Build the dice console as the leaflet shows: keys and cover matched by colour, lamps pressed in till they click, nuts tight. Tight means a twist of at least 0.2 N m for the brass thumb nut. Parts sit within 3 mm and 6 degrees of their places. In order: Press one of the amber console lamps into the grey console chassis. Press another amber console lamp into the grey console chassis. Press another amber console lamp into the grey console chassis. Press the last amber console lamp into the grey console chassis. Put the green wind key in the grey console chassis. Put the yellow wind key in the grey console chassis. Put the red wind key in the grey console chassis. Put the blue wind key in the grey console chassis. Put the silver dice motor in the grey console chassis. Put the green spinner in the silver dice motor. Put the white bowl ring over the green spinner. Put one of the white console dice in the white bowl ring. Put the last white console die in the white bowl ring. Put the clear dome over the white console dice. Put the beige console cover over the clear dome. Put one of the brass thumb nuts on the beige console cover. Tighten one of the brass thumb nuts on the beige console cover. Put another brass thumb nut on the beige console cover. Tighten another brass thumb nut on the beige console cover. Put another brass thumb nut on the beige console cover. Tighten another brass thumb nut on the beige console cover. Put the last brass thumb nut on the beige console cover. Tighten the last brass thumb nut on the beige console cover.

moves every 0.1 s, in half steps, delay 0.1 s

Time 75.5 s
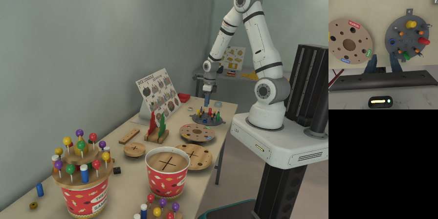C523 R568626565500600501537499593034e592487526

R442484384498522502500
R439486386498522500500
R439488386498520500500
R444490383498518502500
R447490381500518502500
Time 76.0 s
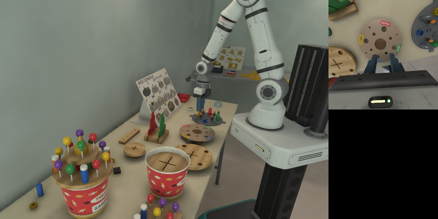C523 R552622534501600501555499584034e588482508

R453492379500518502500
R458492376498516502500
R467494374498516502500
R478494370498516502500
R489494368498516500500
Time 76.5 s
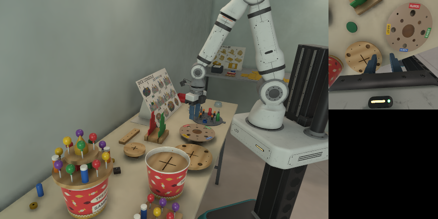C523 R541620502500600502567499574034e586480492

R497494368496514499500
R507496370496514501500
R515496370498516502500
R525496372498516500500
R533496372498516500500
